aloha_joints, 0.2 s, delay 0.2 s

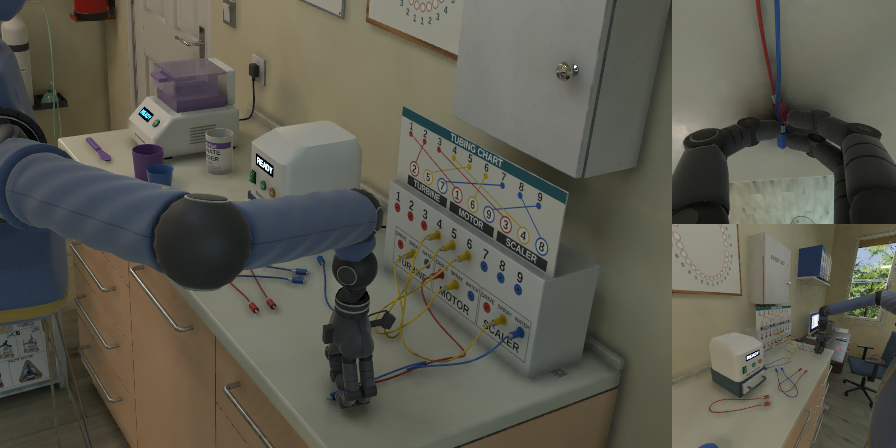R joints 120 67 -132 118 -73 4 -135, 613 -485 907, 0 1 -100, 3 -100 -1, 5, tips 0 -15 158, 15 13 161, -15 13 160. Torso joints 686. Base. Camera 79 -1747 1909, 33 84 -44, 94 -34 5
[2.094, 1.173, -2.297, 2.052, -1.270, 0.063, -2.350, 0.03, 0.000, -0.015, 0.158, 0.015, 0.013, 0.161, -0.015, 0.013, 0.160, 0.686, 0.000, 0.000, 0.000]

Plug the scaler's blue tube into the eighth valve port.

[2.148, 1.166, -2.287, 2.049, -1.312, 0.108, -2.348, 0.00, 0.000, -0.001, 0.150, 0.015, 0.000, 0.154, -0.015, 0.000, 0.153, 0.686, 0.000, 0.000, 0.000]
